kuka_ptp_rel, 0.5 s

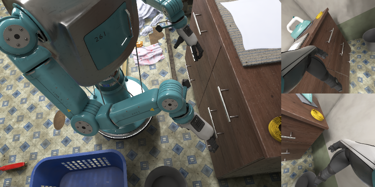R joints 44 7 -38 96 4 -90 38, 568 -73 211, 0 0 -100, 100 0 0, 96, tips 15 -12 123, 21 106 124, 4 106 125. L joints -23 23 -1 142 7 -72 20, 317 259 138, -2 0 -100, -100 0 2, 96, tips 15 12 123, 21 -106 124, 4 -106 125. Torso joints 251. Camera 599 -304 891, -37 31 -88, 77 63 -10

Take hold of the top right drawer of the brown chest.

R: PTP_REL {A1 -1.02, A2 -1.91, A3 2.48, A4 0.96, A5 -2.11, A6 -1.04, A7 -2.61}
L: PTP_REL {A1 0.13, A2 0.06, A3 0.02, A4 0.58, A5 -0.12, A6 -0.68, A7 0.06}
SET_torso({t1 -7.2})
